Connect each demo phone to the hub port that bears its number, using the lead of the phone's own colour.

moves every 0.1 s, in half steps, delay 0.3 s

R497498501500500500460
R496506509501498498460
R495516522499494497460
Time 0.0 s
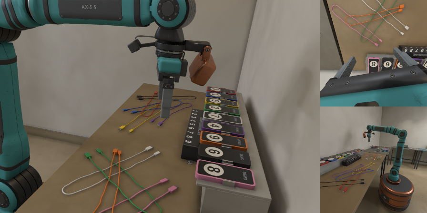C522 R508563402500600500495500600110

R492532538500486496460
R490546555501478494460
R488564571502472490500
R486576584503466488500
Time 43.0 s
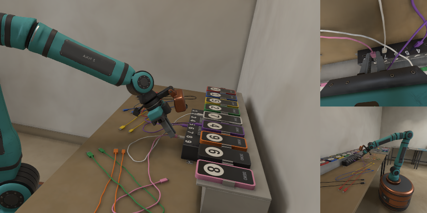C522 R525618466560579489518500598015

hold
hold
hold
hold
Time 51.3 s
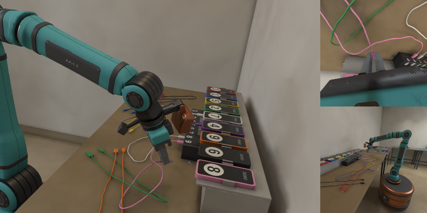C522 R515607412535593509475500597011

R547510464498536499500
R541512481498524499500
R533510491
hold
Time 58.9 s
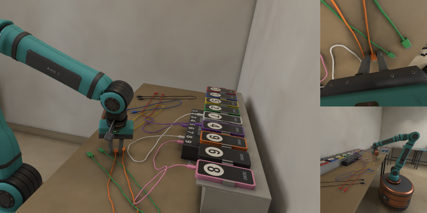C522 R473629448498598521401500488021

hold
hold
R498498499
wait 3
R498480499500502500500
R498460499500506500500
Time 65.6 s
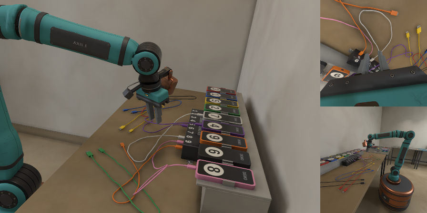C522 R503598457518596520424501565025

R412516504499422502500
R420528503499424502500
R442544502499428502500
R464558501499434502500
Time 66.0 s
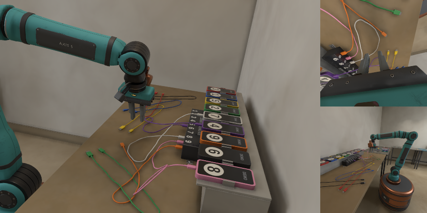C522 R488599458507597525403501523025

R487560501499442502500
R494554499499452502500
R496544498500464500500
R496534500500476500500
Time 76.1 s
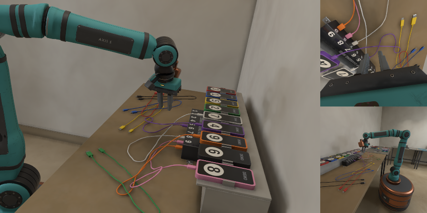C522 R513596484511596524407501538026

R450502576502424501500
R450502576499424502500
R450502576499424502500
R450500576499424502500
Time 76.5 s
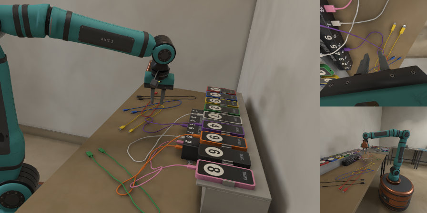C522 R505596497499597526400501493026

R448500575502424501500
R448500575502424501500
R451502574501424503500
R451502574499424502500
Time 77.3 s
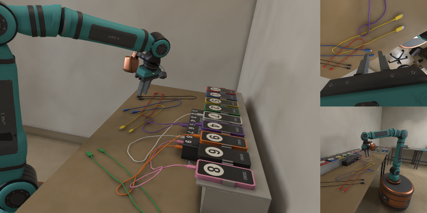C522 R488598523478597514446500416026

R450508572500424500500
R453516571500424500500
R456528563500426500500
R466544546500430500500
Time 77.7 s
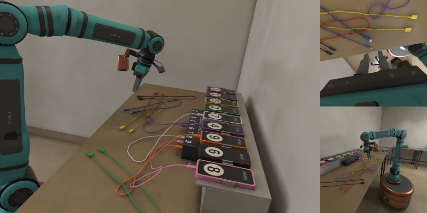C522 R479598536474597503488500401026

R480556526500436500500
R491558509501446503500
R497552501502456501500
R498544499500468500500
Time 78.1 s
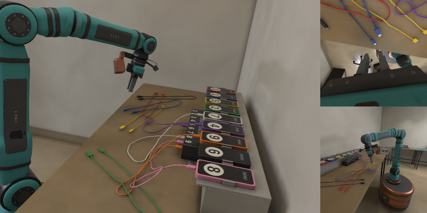C522 R473604547476597492532500405026

R499536497500478500500
R499520497500488500500
R499508497
hold
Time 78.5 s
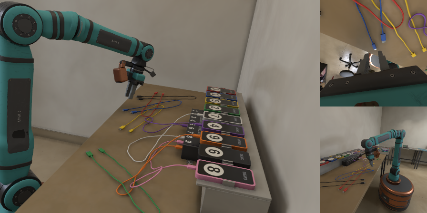C522 R472614547478597486555500417026

hold
hold
hold
hold
hold
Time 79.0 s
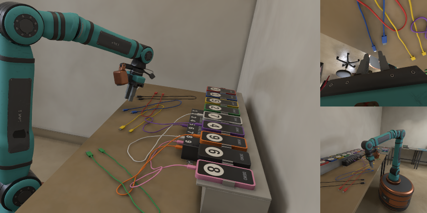C522 R472616547478596485558500419026

hold
R496514494
R495532491
R492550490
R490554489
R489550491
R491538491
R494522495
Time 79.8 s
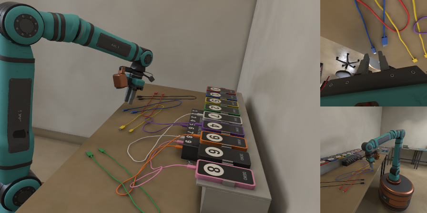C522 R472621546478596485558500419026

hold
hold
R497498497500500500474
hold
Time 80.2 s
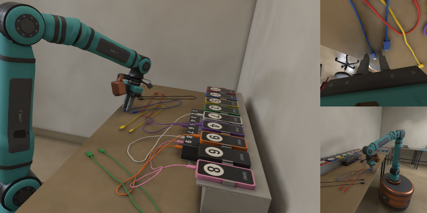C522 R470628545478596485558500419026

hold
hold
hold
hold
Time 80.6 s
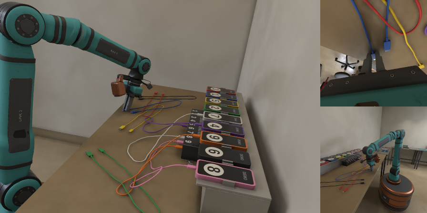C522 R470629545478596485558500419012

R498480499501502498500
R498462499501508498500
R498444499500524500500
R501438498500540500500
R504432500500556500500
R506432501500566500500
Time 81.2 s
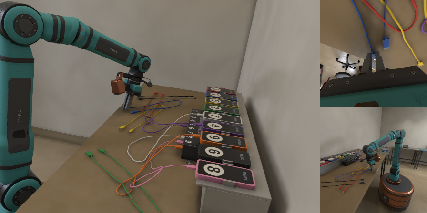C522 R470625545479597486556500417011

R514430502500574500500
R523434502500576500500
R533440504500576500500
R541448506502574501500
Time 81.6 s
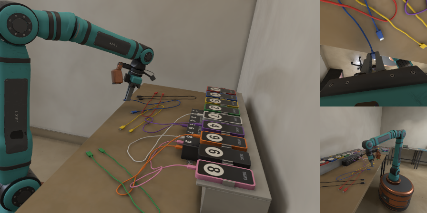C522 R471614545475597493525500403011

R550458510502574501500
R559468511500576500500
R563476511501576498500
R566484510501576498500
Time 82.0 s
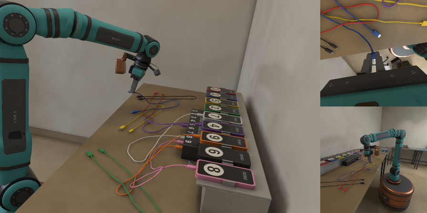C522 R477604547474596505479500402011

R566488510501576498500
R567494513501576498500
R567496513501576498500
R568496511501574498500
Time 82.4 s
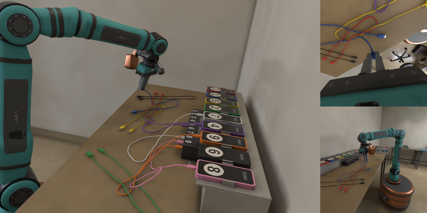C522 R488600549479597516438500422011

R568496511501574498500
R568496511500576500500
R568496511500576500500
R567496513501576498500
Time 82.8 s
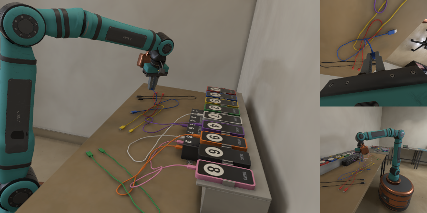C522 R500600551489597523410500457011

R565496512501576498500
R565496512501576498500
R568494511501574498500
R568496511501574498500
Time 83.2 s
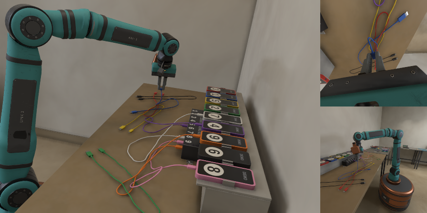C522 R512600554500597526400499502011

R568494511501576498500
R567496513501576498500
R567496513499576497500
R567496513499576497500
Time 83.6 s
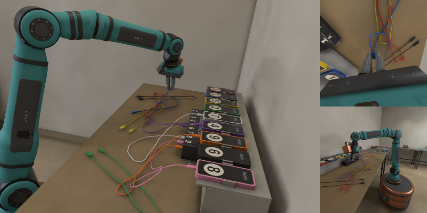C522 R524600556511597523411499545011

R568498511500576500500
R567498508500576500500
R567500506500576500500
R566500506499574497500
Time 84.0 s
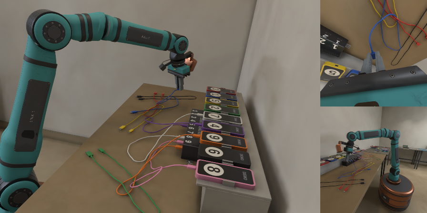C522 R536599559521597515440500580011

R563502502499570497500
R557504500501564498500
R552506497500554500500
R544508496500546500500
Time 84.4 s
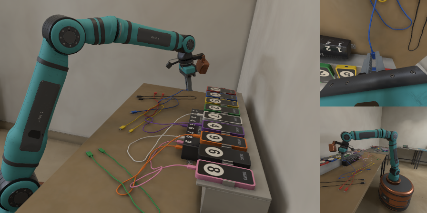C522 R548600560525597505482500598011

R538508493498532499500
R530508492501522498500
R520504494
R509500495
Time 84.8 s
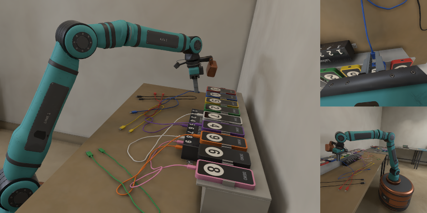C522 R557602560526597496514500599011

hold
hold
hold
R503496499498500499500
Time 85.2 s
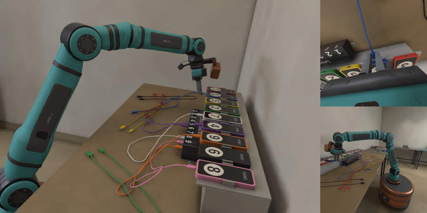C522 R561603560526596495521500598011

R508496497
R511498496
R511498494
R511498496
R511496496
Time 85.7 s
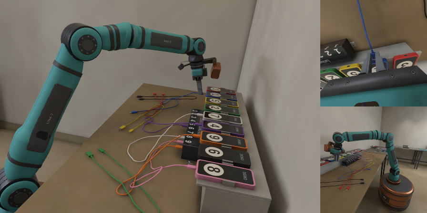C522 R562603560526596494521500598011

R511496496
R511496494
R514496493
R519498493
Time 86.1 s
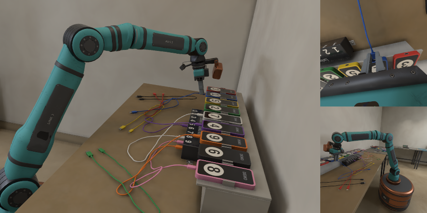C522 R564603559526596494521501598011

hold
hold
hold
hold
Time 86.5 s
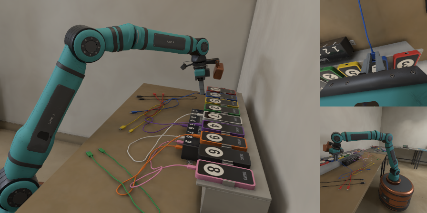C522 R564603559524597494521501598011

R503498497
R499498497500500496510
hold
hold
hold
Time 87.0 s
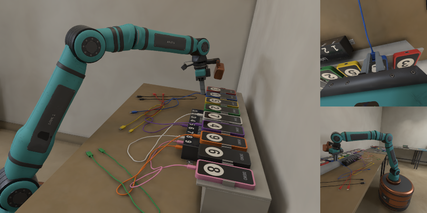C522 R565603559525597494521501598012

R494490499
R489478500500498500500
R483464499500492500500
R469460495500476500500
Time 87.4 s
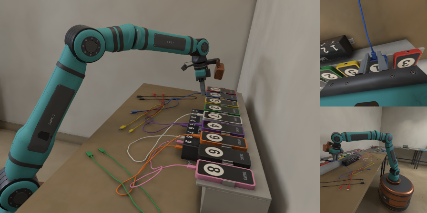C522 R565603559526596494521501598021

R457464494500458500509
R445474490502442501500
R440480488502430501500
R436488486502426501500
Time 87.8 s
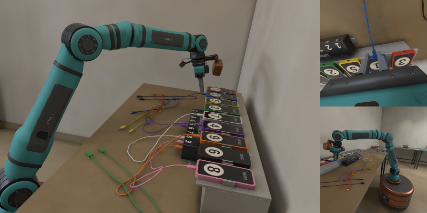C522 R562598559526596496513501599021

R434492486500424500500
R434496486500424500500
R435498484500422500500
R433498483502422501500
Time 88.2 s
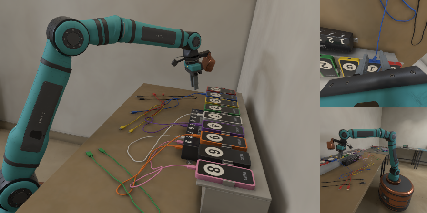C522 R552595557525596507472500596030

R432498485502422501500
R432500485502422501500
R434500486500422500500
R434500486500424500500
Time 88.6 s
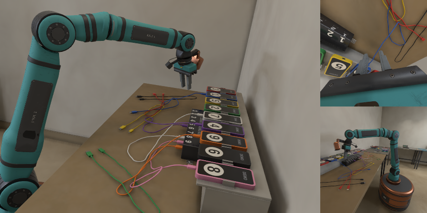C522 R541596554520596518432501573030

R434500486500424500500
R434500486499424502500
R435500484499422502500
R435500484499422502500
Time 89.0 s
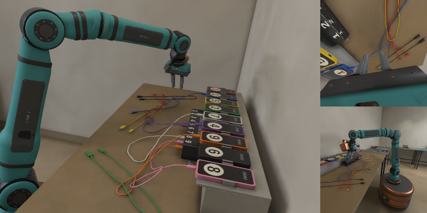C522 R529596552510596525406501534030

R435500484500422500500
R432500485500422500500
R432500485499422502500
R434500486499424502500
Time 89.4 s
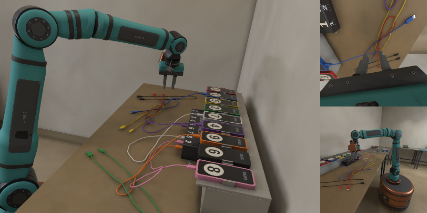C522 R518597550498597526401501488030

R435502484499424502500
R434502486499424502500
R432502485500422500500
R434502486500422500500
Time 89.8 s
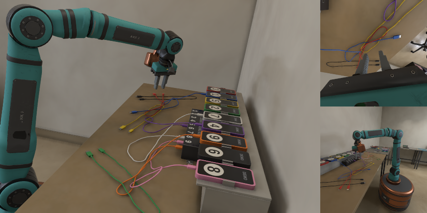C522 R507597547486597522417501445030

R435504484500422500500
R437510485499422502500
R439516485499424502500
R447528487499424502500
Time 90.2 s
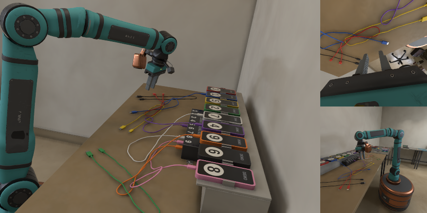C522 R496598545478597513451501413030

R457538489500424500500
R475546493500428500500
R486548496500434500500
R496546498500444500500
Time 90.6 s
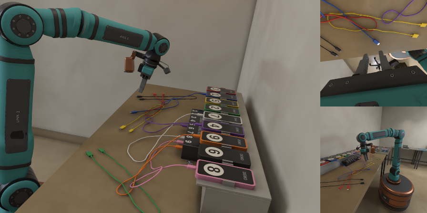C522 R486602542474597502495500400030

R496540498500452500500
R496534498500464500500
R498528499500476500500
R499518497500486500500
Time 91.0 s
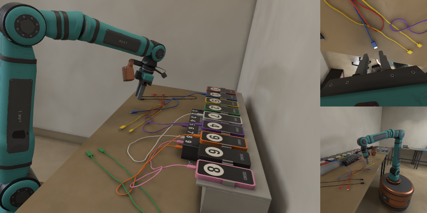C522 R484611542475597492533501406030

hold
hold
hold
R497514497
